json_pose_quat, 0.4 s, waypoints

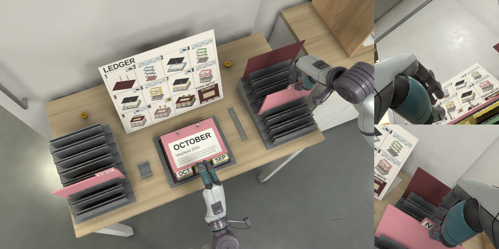R 879 -396 234, 9 -1 -100, 100 0 9, 0, tips 22 48 153, 30 67 153, 6 68 154. L 748 -8 108, 94 1 -35, -35 1 -94, 13, tips 22 -41 153, 34 -75 154, 9 -74 154. Base. Camera 539 124 1114, 35 -13 -93, -36 -93 -1
{"right": {"position": [0.879, -0.396, 0.234], "rotation": [0.036, 0.705, 0.707, 0.030], "gripper": 0.000, "thumb": [0.022, 0.048, 0.153], "index": [0.030, 0.067, 0.153], "middle": [0.006, 0.068, 0.154]}, "left": {"position": [0.748, -0.008, 0.108], "rotation": [0.406, -0.581, 0.582, -0.399], "gripper": 0.013, "thumb": [0.022, -0.041, 0.153], "index": [0.034, -0.075, 0.154], "middle": [0.009, -0.074, 0.154]}, "base": [0.000, 0.000, 0.000]}

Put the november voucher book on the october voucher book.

{"right": {"position": [0.880, -0.325, 0.280], "rotation": [0.038, 0.706, 0.707, 0.030], "thumb": [0.027, 0.079, 0.140], "index": [0.029, 0.051, 0.146], "middle": [0.007, 0.054, 0.146]}, "left": {"position": [0.740, 0.030, 0.160], "rotation": [0.316, -0.636, 0.631, -0.311], "gripper": 0.012, "index": [0.034, -0.074, 0.154], "middle": [0.008, -0.074, 0.154]}}
